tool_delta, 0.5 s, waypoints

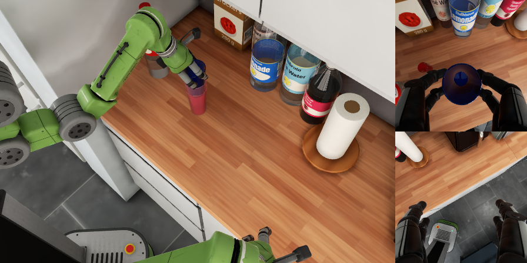R 95 749 118, 35 93 12, 31 0 -95, 126, tips 18 -74 147, 18 74 147, -18 74 147, -18 -74 147. L -62 896 698, 38 91 18, 44 -1 -90, 50, tips 19 34 146, 18 -32 146, -18 -32 146, -18 33 146. Camera 1096, -5 87 49, 100 6 0

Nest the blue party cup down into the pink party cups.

R500500500500500500500 L492500515500500500485t500493499i500514497m500513497r500486497
